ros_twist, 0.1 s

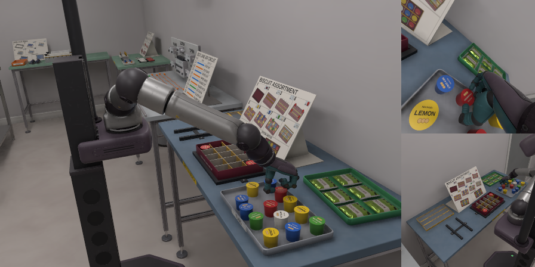R 473 -465 883, 0 0 -100, 100 1 0, 22, tips 17 20 106, 17 71 107, 6 43 74, -10 40 66, -21 39 59. Base. Camera -22 -1389 1460, 25 91 -34, 95 -29 -7

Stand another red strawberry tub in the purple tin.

twist: {linear: {x: 0.000, y: 0.000, z: 0.049}, angular: {x: 0.00, y: 0.00, z: 0.00}}
gripper: {position: 0.007}
thumb: {thumb_x: 0.008, thumb_y: 0.023, thumb_z: -0.007}
index: {index_x: -0.001, index_y: -0.014, index_z: 0.000}
middle: {middle_x: 0.000, middle_y: 0.000, middle_z: 0.000}
ring: {ring_x: 0.000, ring_y: 0.000, ring_z: 0.000}
little: {little_x: 0.010, little_y: 0.000, little_z: -0.014}
cmd_vel: {linear: {x: 0.000, y: 0.000}, angular: {z: 0.00}}
